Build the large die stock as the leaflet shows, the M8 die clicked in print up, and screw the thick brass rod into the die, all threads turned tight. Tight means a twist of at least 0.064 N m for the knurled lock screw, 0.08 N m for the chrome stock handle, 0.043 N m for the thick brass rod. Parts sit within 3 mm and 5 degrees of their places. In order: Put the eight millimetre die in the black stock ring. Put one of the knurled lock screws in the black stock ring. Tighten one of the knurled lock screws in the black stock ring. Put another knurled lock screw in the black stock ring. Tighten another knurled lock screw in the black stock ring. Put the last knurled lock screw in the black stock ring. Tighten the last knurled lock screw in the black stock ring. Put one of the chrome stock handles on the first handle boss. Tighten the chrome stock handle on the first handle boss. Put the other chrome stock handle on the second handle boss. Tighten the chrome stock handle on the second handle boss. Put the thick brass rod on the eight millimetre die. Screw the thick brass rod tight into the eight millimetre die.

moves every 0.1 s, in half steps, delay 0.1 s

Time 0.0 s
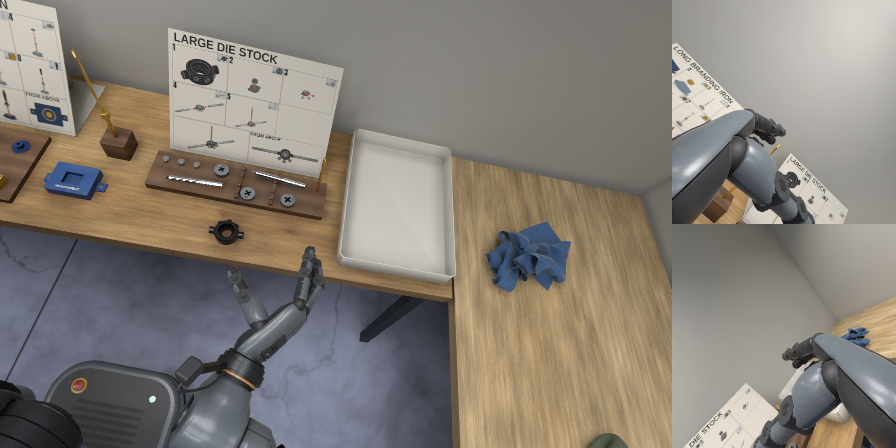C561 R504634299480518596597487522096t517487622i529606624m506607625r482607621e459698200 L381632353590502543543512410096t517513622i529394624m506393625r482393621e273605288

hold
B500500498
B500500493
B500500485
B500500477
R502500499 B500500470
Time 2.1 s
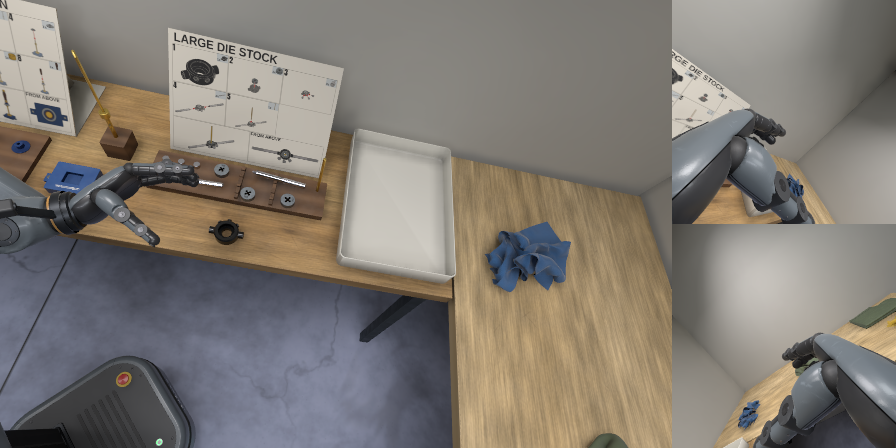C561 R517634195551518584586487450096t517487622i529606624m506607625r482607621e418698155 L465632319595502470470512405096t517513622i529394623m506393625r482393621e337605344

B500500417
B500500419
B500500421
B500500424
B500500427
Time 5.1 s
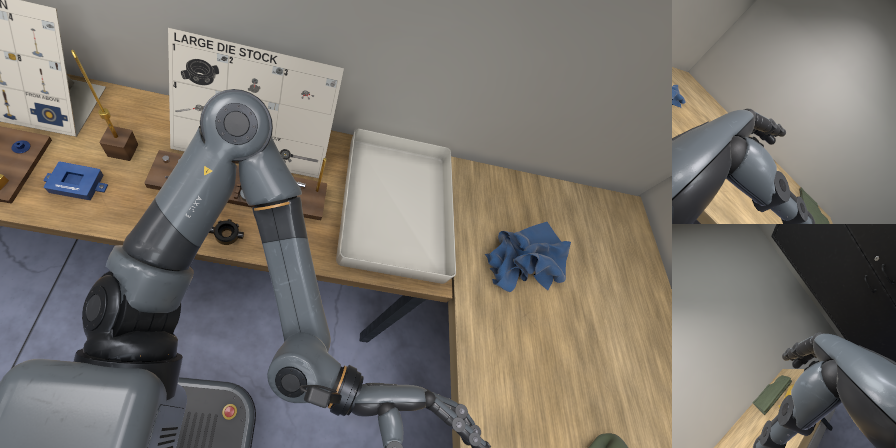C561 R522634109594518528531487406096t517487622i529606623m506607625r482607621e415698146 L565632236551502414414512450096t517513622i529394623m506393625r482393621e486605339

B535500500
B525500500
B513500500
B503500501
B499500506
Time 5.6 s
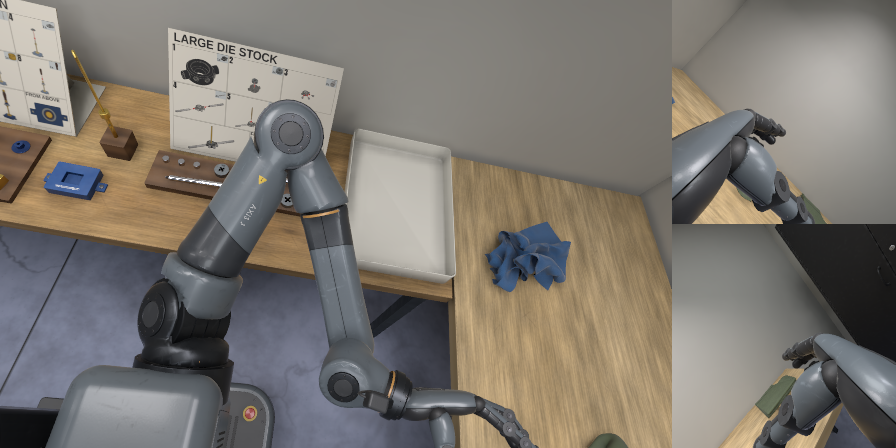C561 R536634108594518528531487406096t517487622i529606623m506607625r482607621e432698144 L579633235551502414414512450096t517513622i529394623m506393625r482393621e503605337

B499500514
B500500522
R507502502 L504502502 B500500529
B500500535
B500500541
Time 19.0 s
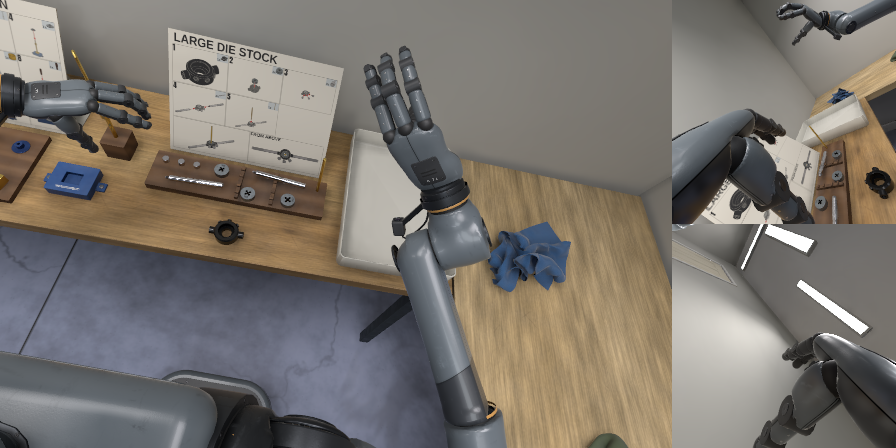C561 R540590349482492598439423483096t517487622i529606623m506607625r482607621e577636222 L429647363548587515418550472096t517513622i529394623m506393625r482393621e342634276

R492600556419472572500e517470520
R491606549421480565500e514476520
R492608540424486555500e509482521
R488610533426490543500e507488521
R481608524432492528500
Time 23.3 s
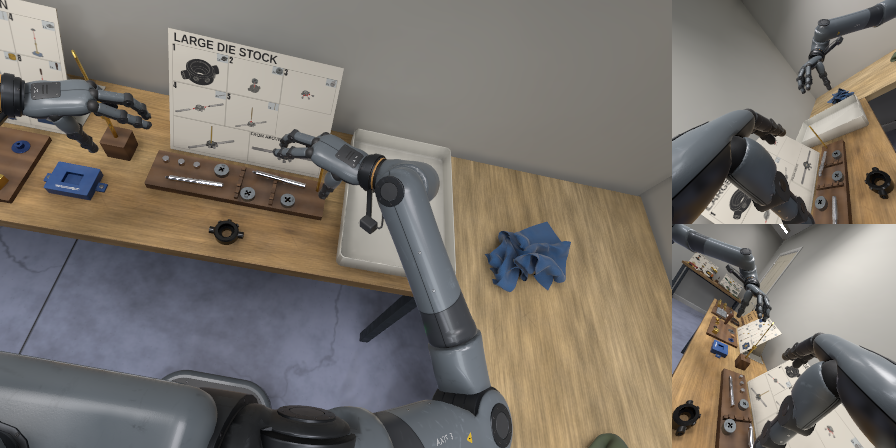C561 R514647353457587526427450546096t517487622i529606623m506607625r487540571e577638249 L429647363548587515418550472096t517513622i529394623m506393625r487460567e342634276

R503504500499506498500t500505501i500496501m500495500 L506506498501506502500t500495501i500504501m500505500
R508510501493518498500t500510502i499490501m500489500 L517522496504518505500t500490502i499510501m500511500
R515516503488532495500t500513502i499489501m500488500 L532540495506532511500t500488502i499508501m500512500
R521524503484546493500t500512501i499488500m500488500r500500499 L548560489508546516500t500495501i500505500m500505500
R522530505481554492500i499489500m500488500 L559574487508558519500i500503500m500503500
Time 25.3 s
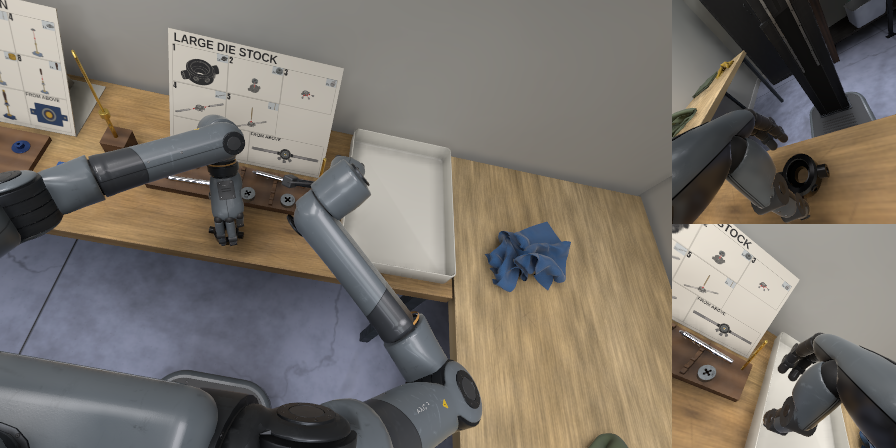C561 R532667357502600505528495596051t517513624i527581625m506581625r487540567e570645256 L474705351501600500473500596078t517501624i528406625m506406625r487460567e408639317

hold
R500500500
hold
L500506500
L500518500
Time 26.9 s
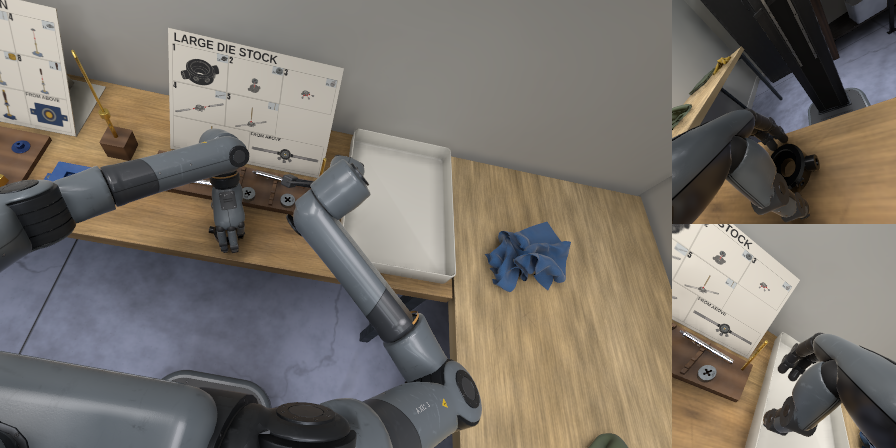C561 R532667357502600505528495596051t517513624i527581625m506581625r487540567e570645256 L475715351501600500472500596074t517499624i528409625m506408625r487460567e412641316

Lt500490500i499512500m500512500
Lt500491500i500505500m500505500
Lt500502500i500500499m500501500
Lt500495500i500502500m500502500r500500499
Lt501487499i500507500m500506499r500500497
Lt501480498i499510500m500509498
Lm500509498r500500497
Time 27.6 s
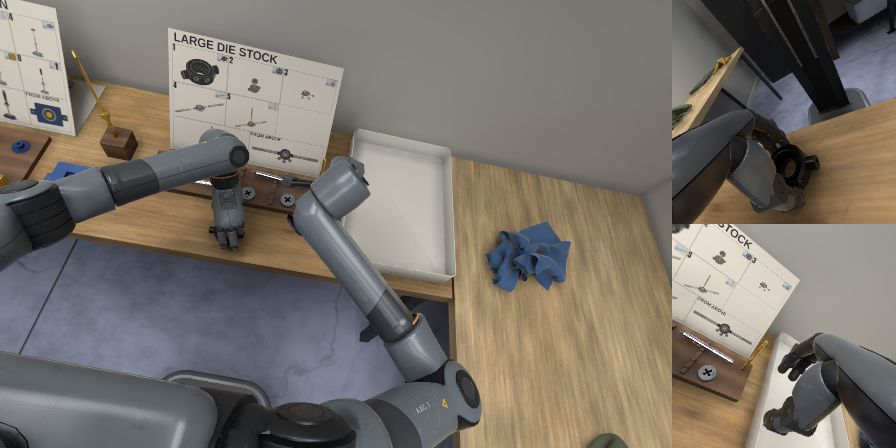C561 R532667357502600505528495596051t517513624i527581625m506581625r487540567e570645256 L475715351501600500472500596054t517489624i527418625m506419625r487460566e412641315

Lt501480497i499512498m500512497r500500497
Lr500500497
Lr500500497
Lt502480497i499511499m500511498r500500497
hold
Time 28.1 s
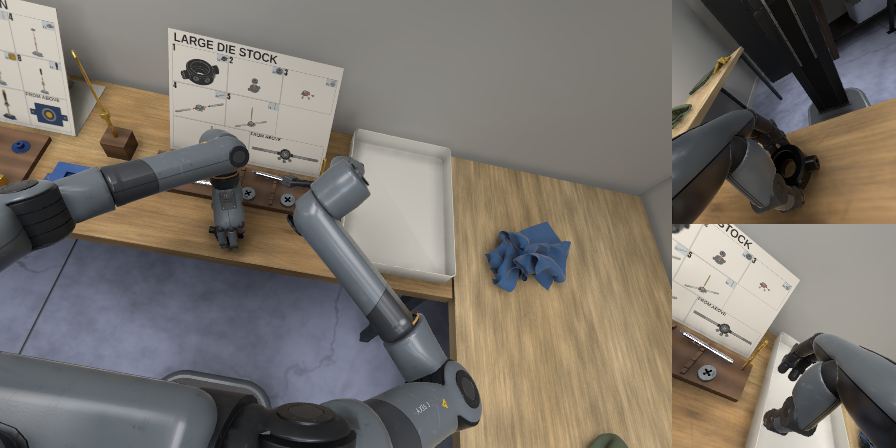C561 R532667357502600505528495596051t517513624i527581625m506581625r487540567e570645256 L475715350501600500472500596052t517489624i527420624m506420624r487460561e412641316

L500500500500492500500r500499497
L499500498500476500500
L499500498497462500500e459512495
L499500498499454498500r500499499
L497500497500448500500
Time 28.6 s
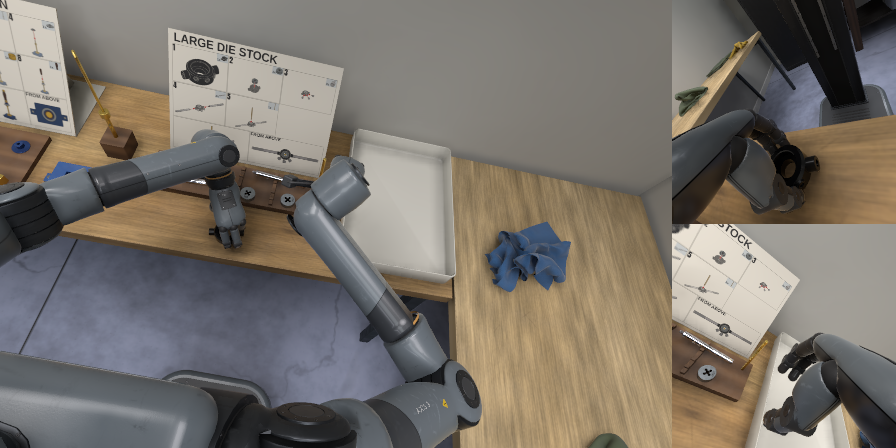C561 R532667357502600505528495596051t517513624i527581625m506581625r487540567e570645256 L475715350501600500453501588052t516489623i527420625m506420625r487459557e407643315

L499502496500440500500
L499502496500432500500
L498502494500426500500
L498502494500420500500
L499504493500414500500
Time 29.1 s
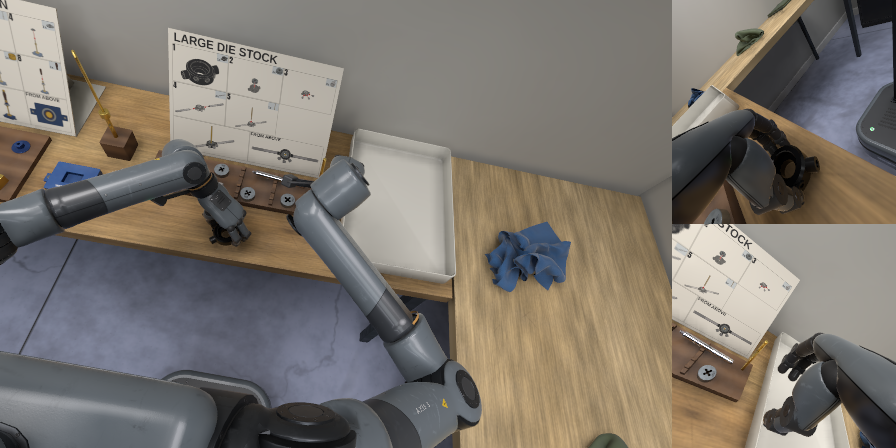C561 R532667357502600505528495596051t517513624i527581625m506581625r487540567e570645256 L475714350500600500410500543052t516489623i527420625m506420625r487458557e390650307

L499504493500410500500
L499504493500408500500
L501504492502410499500
L502504493502416499500t504479498r500499499
L504506492500422500500e537556415
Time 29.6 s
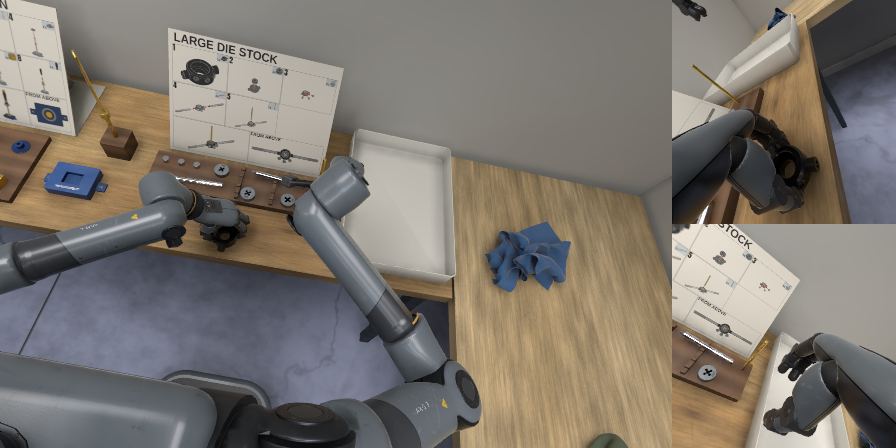C561 R532667357502600505528495596051t517513624i527581625m506581625r487540567e570645256 L475714348501600499408501461052t516489623i527420625m506420625r487458557e379661289

L502506493501428502500
R493506504 L502506493501434502500
R476518512 L503506495501442502500
R457532520 L503506495501450502500
R438546528 L502506496501454502500e540512470
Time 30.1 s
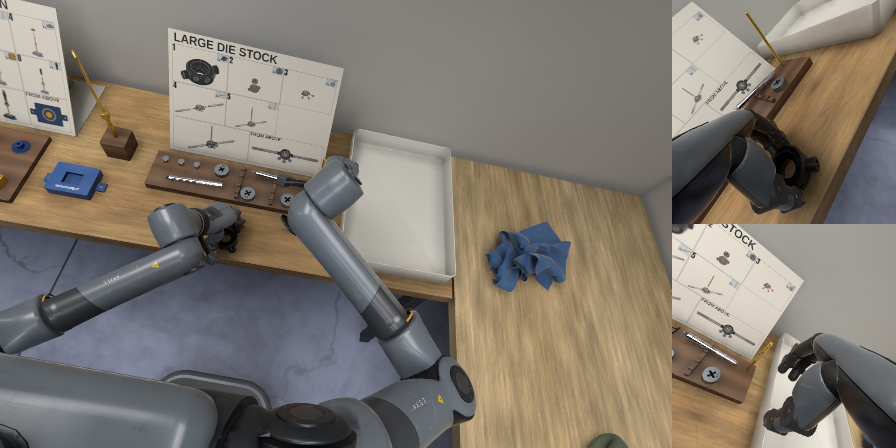C561 R528670358502600505528495596052t517513624i527581625m506581625r487540567e569646258 L475714348501600500448501414052t517489624i527420625m506420625r486457556e391672271

R426552533 L500506497500464500500t502488499i500505499m500506499e521504488
R423556535 L500506497t500499500i500501500m500501500
R423556535 L500496497t500501500i500499500m500499500
R421556534 L500472497t500502500i500499500m500499500
R420556532501500502500e445516540 L490454500501504502500t500502500i500498500m500498500
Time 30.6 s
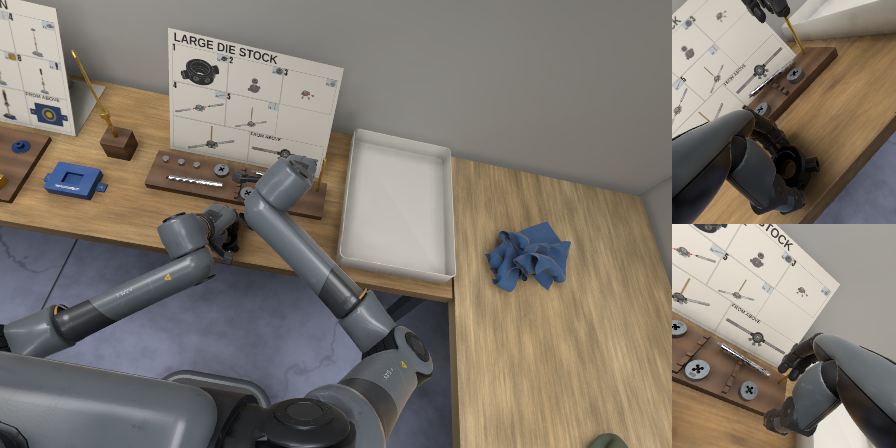C561 R508684367502600504528495596052t517513624i527581625m506581625r487540567e556653269 L475713347502600500467500406056t516491624i527419625m506419625r486457556e396673267

R420556532e442512540 L468452505501512502500t500502500i500497500m500498500
R425554531e440510537 L442462509498520501500t500507500i501492500m500492500r500501503
R427552531e440508534 L416468512497528500500t501507500i501491500m500490500r500501505
R439544527e448506528 L404472512499532498500r500501505
R459528516e464502516 L402472513500534500500r500501505
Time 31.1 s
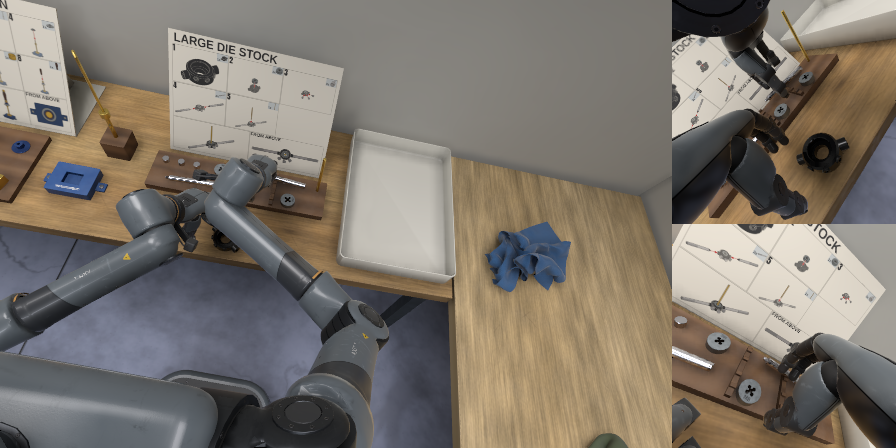C561 R487699376502600505528495596052t517513624i527581625m506581625r487540567e540656280 L460702349501600500451500413071t517497624i527410625m506410625r487458560e384671268

R478514508 L415474510500530500500r500501505
R494506502 L441480507500522500500r500501505
L465488505500512500500
L484494503
hold
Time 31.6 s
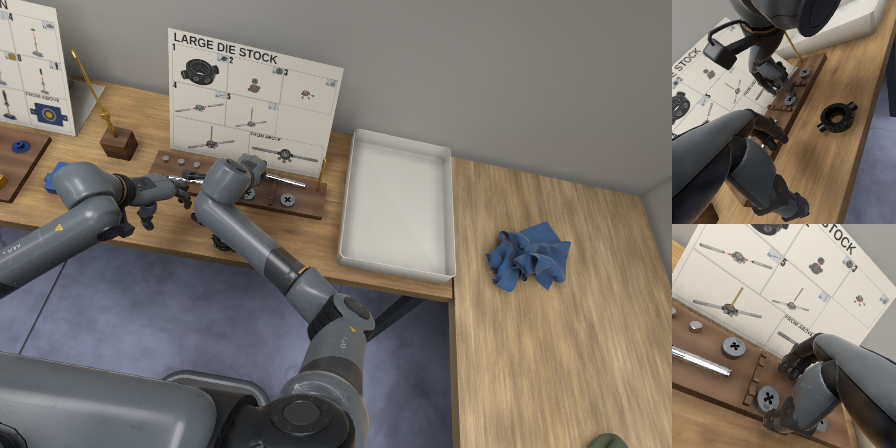C561 R482702378502600505528495596052t517513624i527581625m506581625r487540567e534656283 L443697351501600500434501425074t517499624i528409625m506408625r487459566e366663268

hold
L500500500500500500500
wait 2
R500518500
R500536500500502500500
R499542498
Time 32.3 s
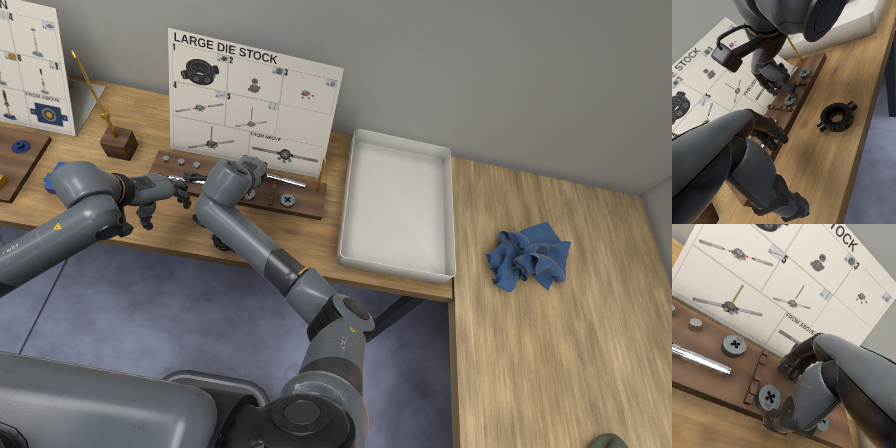C561 R482705378502600505528495596052t517513624i527581625m506581625r487540567e534656282 L443697351501600500434501425074t517499624i528409625m506408625r487459566e365662268

R499536498
R500522500
L500500500
hold
Rt500503500i500497500m500497500
Rt500509500i499492500m500492500
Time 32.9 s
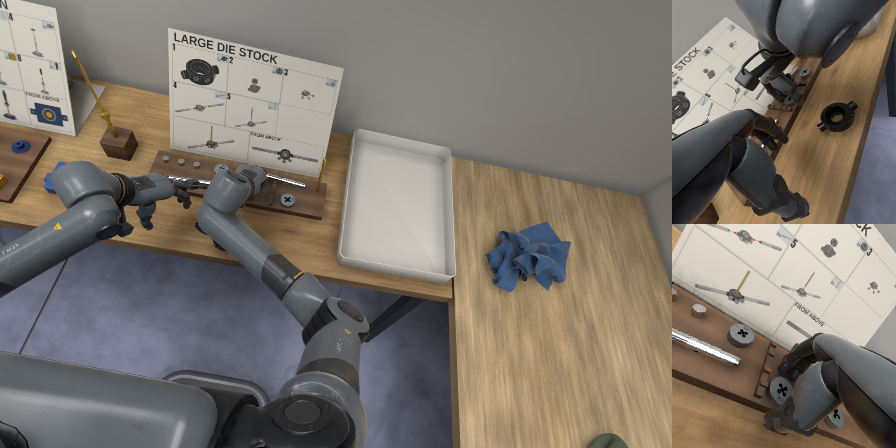C561 R482711378502600505529495596052t517513624i527581625m506581625r487540567e532658282 L443697351501600500434501425074t517499624i528409625m506408625r487459566e365662268

Rt500512500i499488500m500488500
Rt500511500i499489500m500489500
Rt500505499i500497499m500497499
Rt501510497i500496498m500497498r500500497
Rt501518495i500493498m500494497
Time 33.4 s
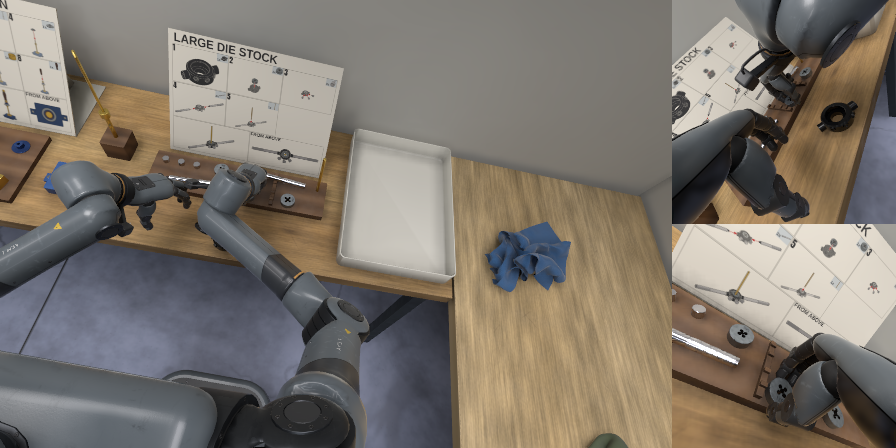C561 R482711378502600505529495596033t517522624i526571625m506571625r487540567e532658282 L443697351501600500434501425074t517499624i528409625m506408625r487459566e365662268

Rt501518495m500492497r500500497
Rt501518495i499490498m500490497r500500497
Rt502517496r500500497
Rr500500497
Rr500500497
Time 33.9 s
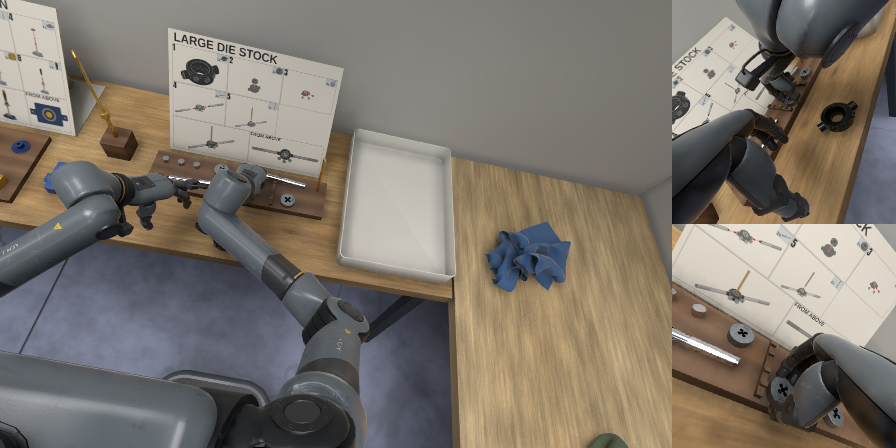C561 R482711378502600505529495596030t516524623i526570624m506571624r487540561e532658282 L443697351501600500434501425074t517499624i528409625m506408625r487459566e365662268

hold
R499494498r500501497
R500474497
R501452494500498500500
R494452477500488500500r500501499
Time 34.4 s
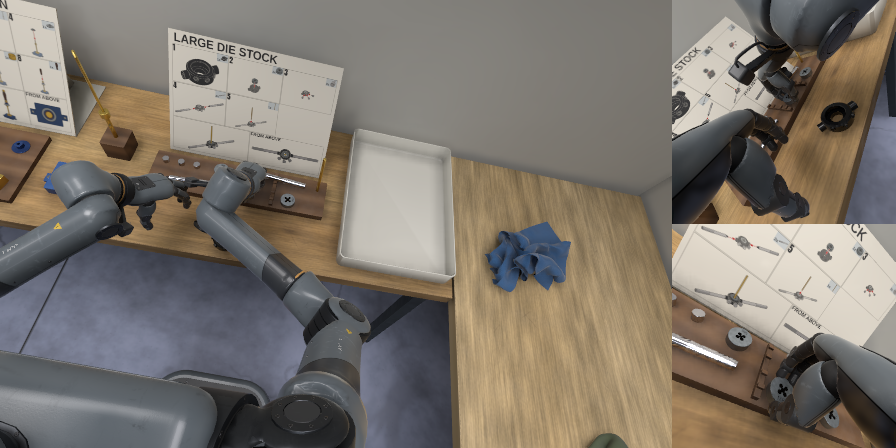C561 R482708377502600505529495596030t517524623i526570624m506571624r487541557e532658281 L443697351501600500434501425074t517499624i528409625m506408625r487459566e365662268

R486462455500478500500e540498483
R479480427500466500500
R471492405500454500500
R469496396499450498500
R471498402499454498500e552494457
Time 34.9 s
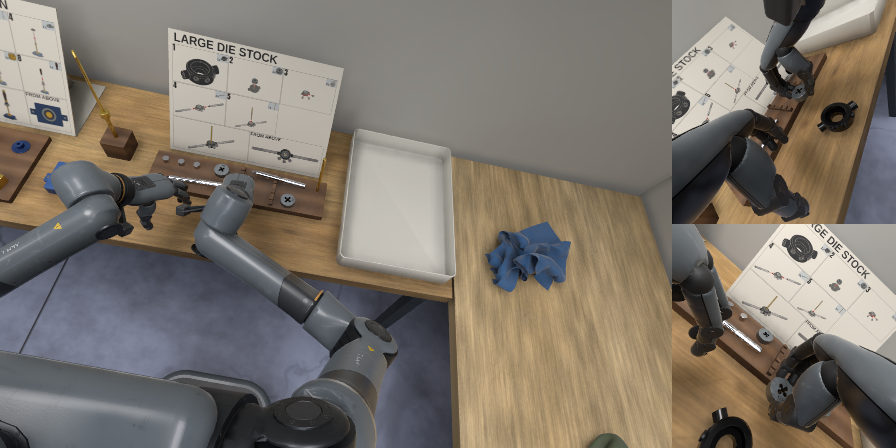C561 R477701359500600506499494600030t517524623i526570624m506570624r487542557e544658274 L443697351501600500434501425074t517499624i528409625m506408625r487459566e365663268

R478512433498468501500
R488526463498482501500
R493534485498492501500
R499536496
R500522500
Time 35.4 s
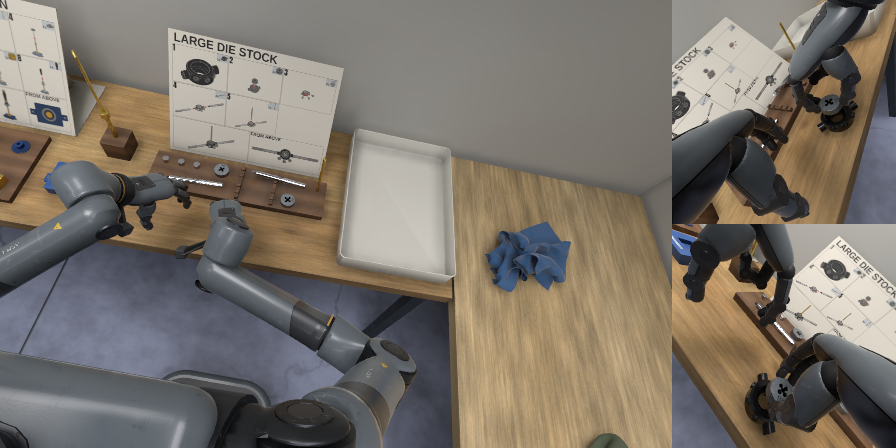C561 R473706346499600505477494597030t517524623i526570624m506570624r487542557e551658266 L443697351501600500434501425074t517499624i528409625m506408625r487459566e365662268

hold
hold
hold
R500506500498500501500
R500514500497500503500
R500514500
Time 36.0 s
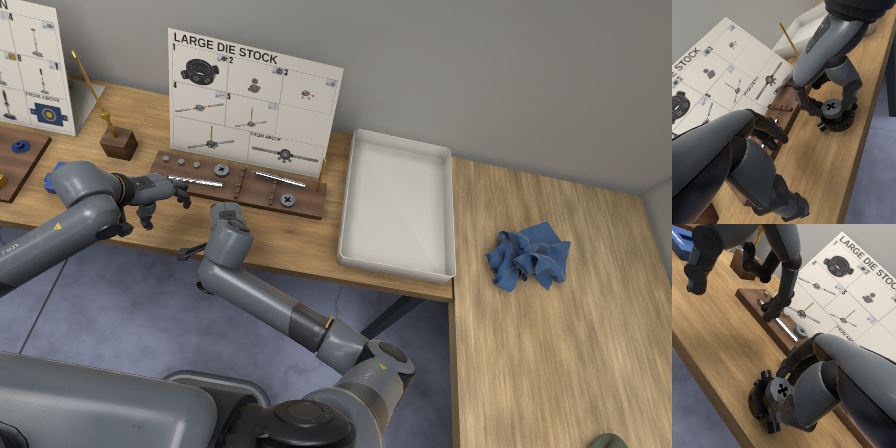C561 R473709346499600505478495597030t517524623i526570624m506570624r487542557e551659265 L443697351501600500434501425074t517499624i528409625m506408625r487459566e365662268

R500508500
hold
R502502499t502514497i499493499m500493498
Rt501505499i500498499m500498499
Rt500499500i500501500m500501500
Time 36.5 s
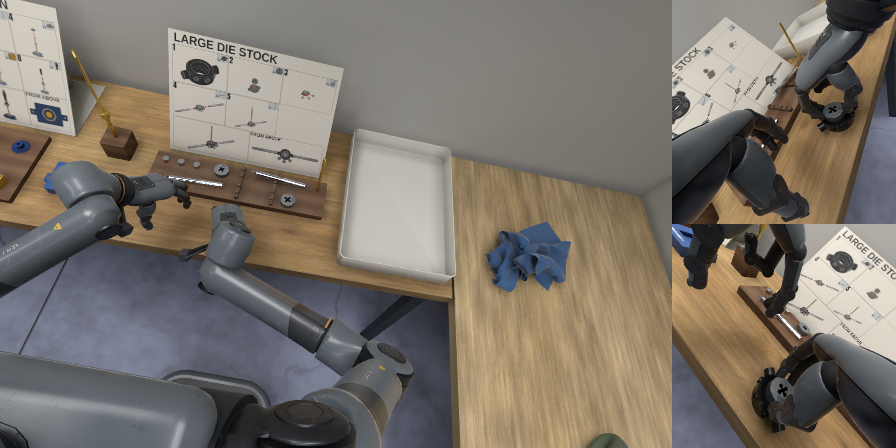C561 R473711346498600504478496597030t517524623i526570624m506571624r487542557e550659265 L443697351501600500434501425074t517499624i528409625m506408625r487459566e365662268

Rt500498500i500501500m500501500
Rt500497500i500501500m500501500
Rt500497500i500502500m500502500
Rt500493500i501505500m500505500r500499502
Rt500491500r500499505
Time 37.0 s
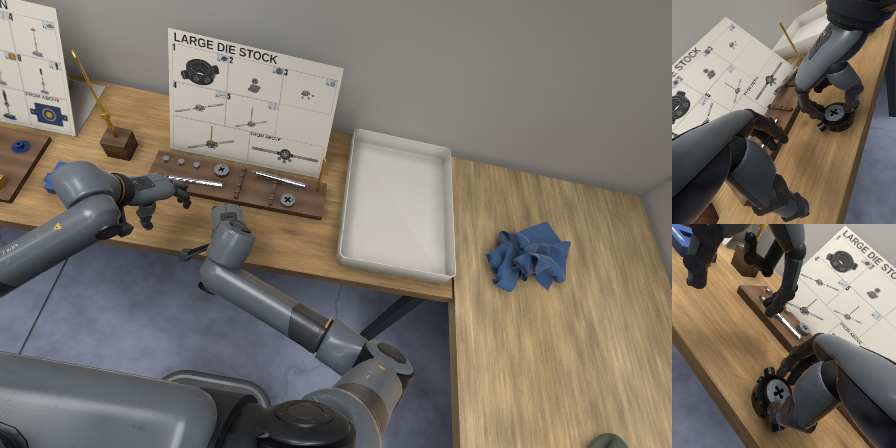C561 R473711346498600504478496597034t517522623i526573624m506573624r487542557e551659265 L443697351501600500434501425074t517499624i528409625m506408625r487459566e365663268

Rr500499505
Rt500497500r500499506
Ri500501500r500499505
Rt500501500
Rr500500502
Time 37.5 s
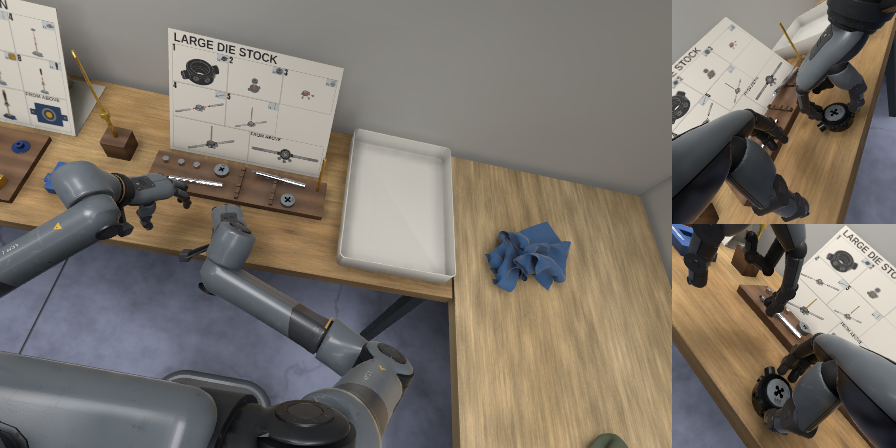C561 R473711346498600504478496597047t517514623i526577625m506578624r487540564e551660264 L443697351501600500434501425074t517499624i528409625m506408625r487459566e365663268

Rr500500501
Rr500500501
hold
Lt500501500i500497500m500506499
Lt500505500i501493500m500523491
Lt500510499i501489500m500543471
Lt500512498i501490499m500540456
Li501494499
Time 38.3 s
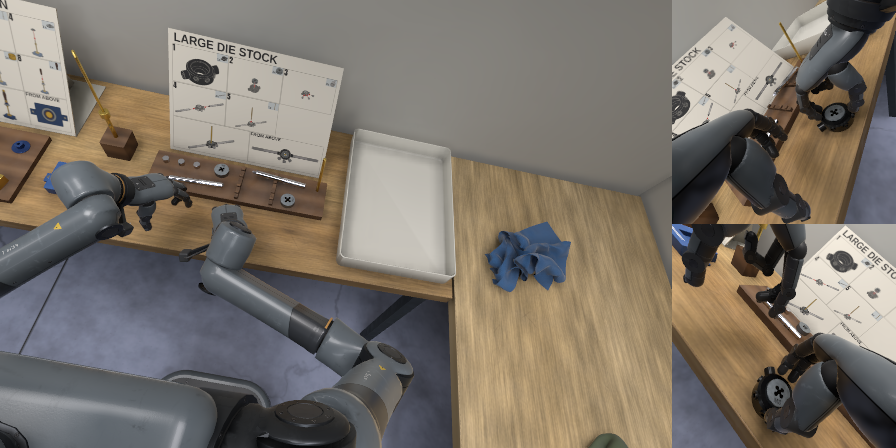C561 R473711346498600504478496597046t517515623i526578625m506578624r487540567e551659264 L443697351501600500434501425071t517504623i528401625m506432615r487459566e365663268

Lt500505499
Lm500502493
Lm500501495
Lm500500496
R500496500501498502500t500496500i500504500m500505500 L501500504501502502500t500490502i500504501
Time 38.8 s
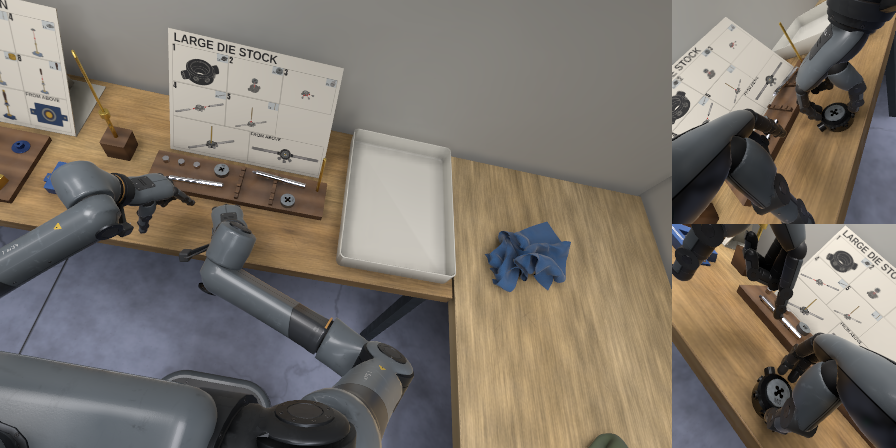C561 R473711346498600504478496597046t517515623i526578625m506578624r487540567e551659264 L443697351501600500434501425071t517513622i529395624m506456577r487459566e365663268

R502488499501494502500t500493500i501507500m500507500 L504502520509504505500t500484502i499509501
R506486495500484500500 L507504533516506507500t500483502i499512501
R515490490503466500500 L509502539519506508500t500488500i499510499
R523498487506452501500e559450503 L509502539520506509500t500490499i499509499
R527500483507444499500 L509504539520506509500t500488500i499510500
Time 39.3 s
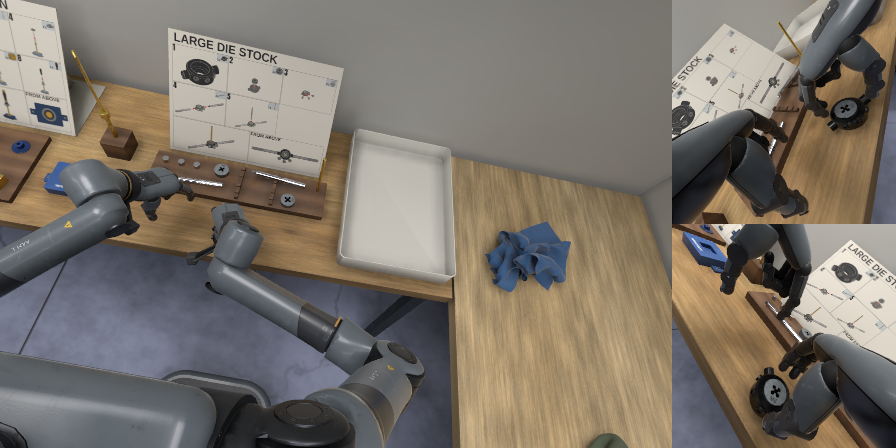C561 R474709345497600505464494593059t517509623i527584625m506584624r487540567e556656264 L444698358497599510431505428047t517496624i528408625m506456575r487459566e367663271

R526500481506442501500 L509504539520506509500t500486500i499512500
R523500484504448502500 L507502541520508509500t500488500i499512500
R518502488504458502500 L506504539519508508500i499512500
R511512494503476500500 L506504539519506508500t500495500i499510500
R504518499500492500500 L506504539520506509500t500501499i500504499
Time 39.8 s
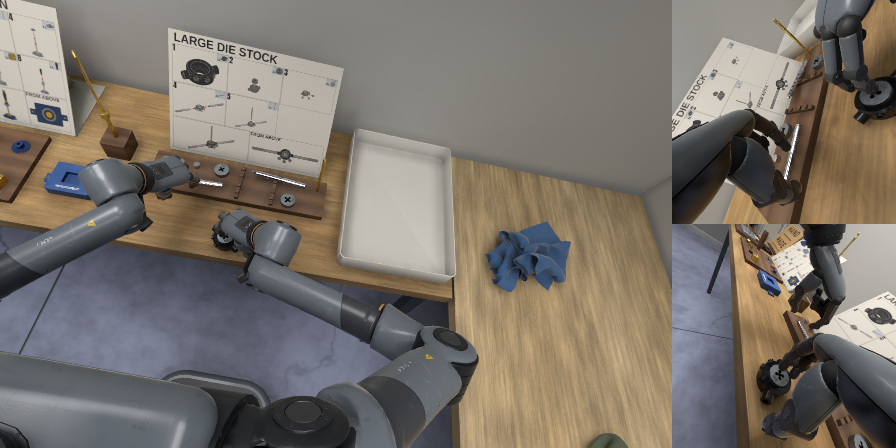C561 R480709341493599509425489565060t517508623i527585624m506585624r487540567e570639268 L446698370489595529426512434022t517479624i526425625m506456575r487459566e370663276

R502518499 L506504539520506509500t500503500i500501500
R500514500 L507504541520506509500t500498500i500502500
R502520499 L507506541520506509500t500494499i499507499m500500499r500500499
R502522499t500500501m500501501 L507506541520508509500t500500501i500501500r500501500
R502522499497500497500m500502501 L506506542519508508500t500499500i500501500m500500501
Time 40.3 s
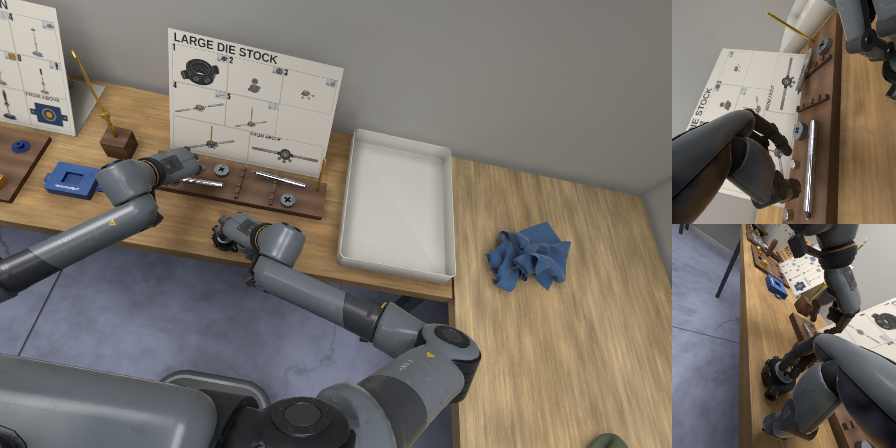C561 R481712341492599510422488562059t517508623i527584624m506584624r487540567e569639268 L448699381483586548421517441016t517477623i525432625m506456575r487459566e375663280

Ri500502501 L506508542519506508500t500494499i499505499m500500499r500500499
L506510542519506508500t500499500i500499500m500500501r500500501
Rm500503502 L505516540515504506500
L504528533508502504500t500503501r500500501
Rm500503501 L502530524
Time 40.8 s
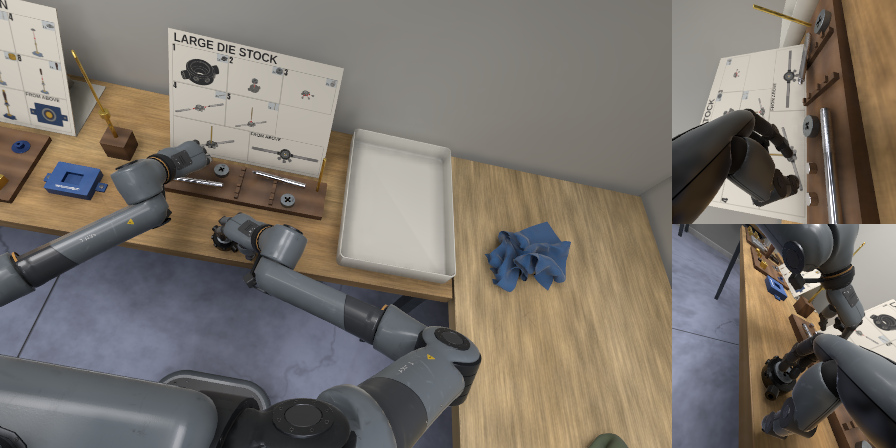C561 R481712341491599511422486561059t517508624i527584625m506584624r487540567e569639268 L450701393480575563416520449013t517474623i525433624m506456575r487460567e381664283

Ri500503500 L500520513
Rm500504501 L499508506
hold
Ri500503500
Ri500503500m500504501
Ri500504500
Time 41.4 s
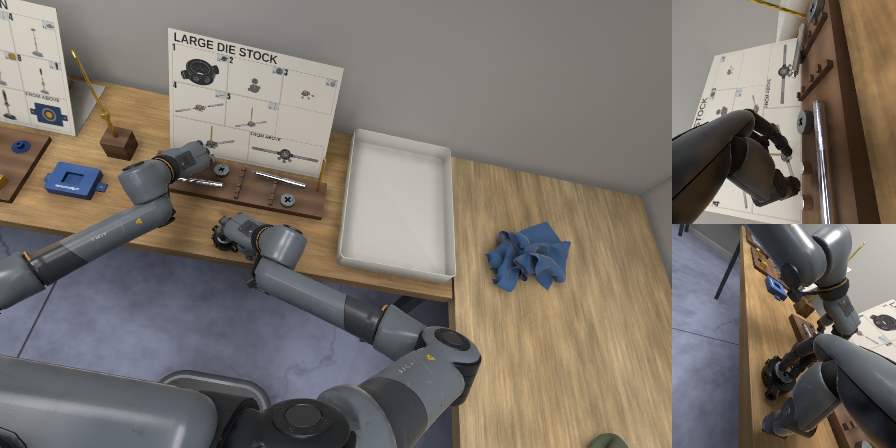C561 R481712341491599511422486561059t517508624i527584625m506584624r487540567e569639268 L450705396480574564416521450016t517476624i525432625m506456575r487460567e384665284

hold
Rm500505501
L497504505
L498504507
L498504507
Rm500505502
hold
Ri500504500
R500522500 L500506503
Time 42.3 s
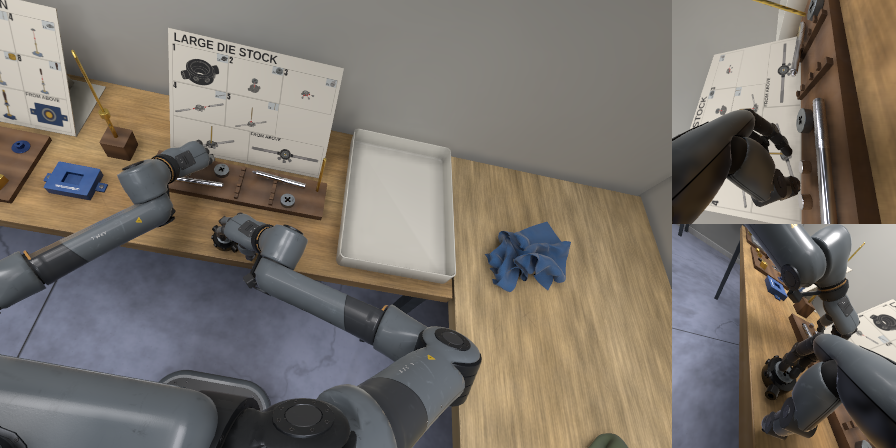C561 R481712341491599511422486561060t517508624i527585625m506585624r487540567e569639268 L450705396480574564416520450016t517476624i525432625m506456575r487460567e384665285

L500516503
R500524500 L500524503
L500524503
Rm500506502 L500520503500500497500
Ri500504500
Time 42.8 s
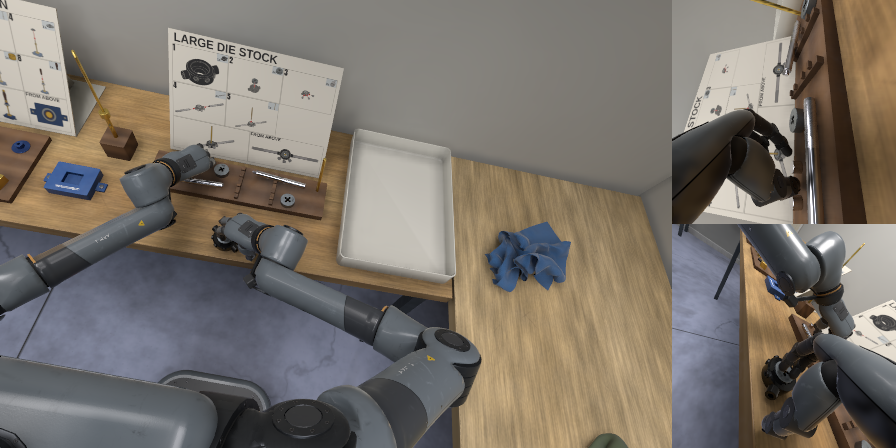C561 R481712341491599511422486561060t517508624i527585625m506585624r487540567e569639268 L450709396480574564416520450016t517476624i525432625m506456575r487460567e386666284

hold
Lt501496500i500501501
Lt501493500i499507500
Rm500506502 Li499511500
Ri500499500 Lt501494500i499506500
